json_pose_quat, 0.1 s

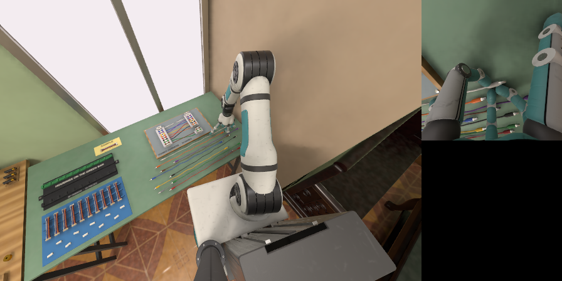R 567 -112 -1, 0 0 -100, -87 -50 0, 15, tips 0 -15 132, 112 -36 130, 9 13 132, -10 13 132, -112 -36 130. Base. Camera 7 166 832, 50 -15 -85, -29 -96 0
{"arm": {"position": [0.567, -0.112, -0.001], "rotation": [0.002, 0.866, -0.500, -0.001], "gripper": 0.015, "thumb": [0.000, -0.015, 0.132], "index": [0.112, -0.036, 0.130], "middle": [0.009, 0.013, 0.132], "ring": [-0.010, 0.013, 0.132], "little": [-0.112, -0.036, 0.130]}, "base": [0.000, 0.000, 0.000]}

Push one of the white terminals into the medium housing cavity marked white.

{"arm": {"position": [0.567, -0.112, -0.004], "gripper": 0.007, "thumb": [0.000, -0.011, 0.132], "index": [0.113, -0.037, 0.129], "middle": [0.006, 0.009, 0.132], "ring": [-0.007, 0.010, 0.132], "little": [-0.113, -0.037, 0.129]}}
